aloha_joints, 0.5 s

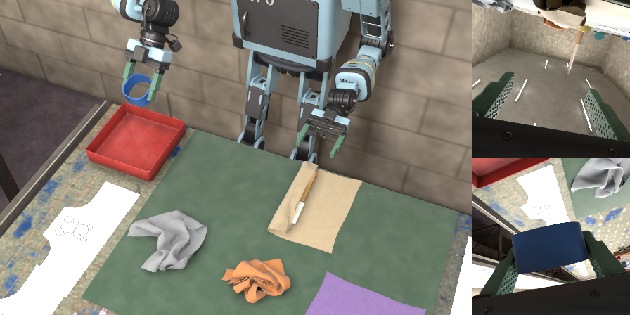R joints 100 37 -83 103 56 -84 -108, 571 -172 1149, 63 -6 -77, 10 99 1, 73. L joints -20 4 0 124 -13 -6 -164, 393 260 950, 100 -1 0, 1 100 0, 90. Torso joints 514. Base. Camera 1444 575 2158, -58 -31 -75, -44 90 -3
[-0.349, 0.063, -0.005, 2.169, -0.233, -0.102, -2.854, 0.81, 1.752, 0.646, -1.454, 1.805, 0.976, -1.470, -1.880, 0.67, 0.514, 0.000, 0.000, 0.000]

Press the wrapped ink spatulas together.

[-0.283, 0.018, 0.002, 2.045, -0.264, -0.043, -2.858, 0.81, 1.752, 0.646, -1.454, 1.805, 0.976, -1.470, -1.880, 0.62, 0.514, 0.000, 0.000, 0.000]
